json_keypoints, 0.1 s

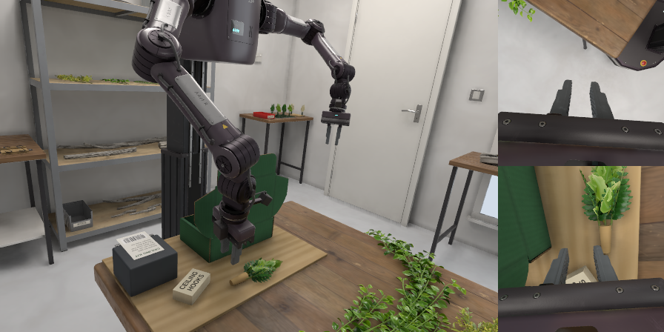R 379 -350 80, -16 18 -97, 93 -30 -20, 35. L 385 333 268, 6 -23 -97, -98 -20 -1, 25. Base. Camera 766 -917 517, -50 82 -29, 84 54 7
{"right": {"points": [397.9, -371.3, 196.6, 353.8, -341.5, 85.6, 404.8, -357.8, 74.4]}, "left": {"points": [378.4, 361.2, 384.8, 363.1, 328.4, 268.1, 407.7, 337.7, 268.5]}, "base": [0.0, 0.0, 0.000]}

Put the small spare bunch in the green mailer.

{"right": {"points": [419.2, -371.0, 197.4, 375.3, -342.5, 85.4, 431.1, -360.7, 74.8]}, "left": {"points": [379.1, 361.6, 384.4, 363.8, 328.7, 267.8, 408.3, 338.0, 268.2]}, "base": [-0.2, 0.0, 0.000]}
